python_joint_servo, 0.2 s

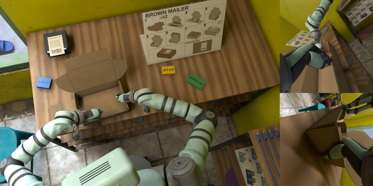R joints 45 48 -56 106 67 -50 -25, 486 -91 20, 49 -2 -87, 1 100 -2, 5, tips 11 35 105, 17 52 104, 4 54 104. L joints 36 45 -41 123 81 -69 11, 383 49 85, 6 -18 -98, -30 94 -19, 0, tips 10 -34 104, 18 -40 105, 3 -42 105. Torso joints 262. Base. Camera 76 -74 1296, 31 -7 -95, -19 -98 2
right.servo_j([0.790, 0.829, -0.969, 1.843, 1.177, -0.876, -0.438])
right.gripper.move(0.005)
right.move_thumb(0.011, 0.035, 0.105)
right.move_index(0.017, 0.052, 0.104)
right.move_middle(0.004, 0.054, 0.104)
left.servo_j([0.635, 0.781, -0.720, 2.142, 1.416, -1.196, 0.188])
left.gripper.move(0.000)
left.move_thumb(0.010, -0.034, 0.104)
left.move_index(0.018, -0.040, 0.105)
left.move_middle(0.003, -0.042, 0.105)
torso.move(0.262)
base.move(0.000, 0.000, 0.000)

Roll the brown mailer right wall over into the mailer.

right.servo_j([0.768, 0.841, -0.980, 1.837, 1.179, -0.784, -0.580])
right.gripper.move(0.000)
right.move_thumb(0.017, 0.052, 0.099)
right.move_index(0.017, 0.049, 0.103)
right.move_middle(0.003, 0.053, 0.104)
left.servo_j([0.630, 0.771, -0.728, 2.118, 1.403, -1.193, 0.170])
left.move_thumb(0.010, -0.037, 0.103)
left.move_index(0.017, -0.040, 0.104)
left.move_middle(0.003, -0.041, 0.105)
torso.move(0.261)
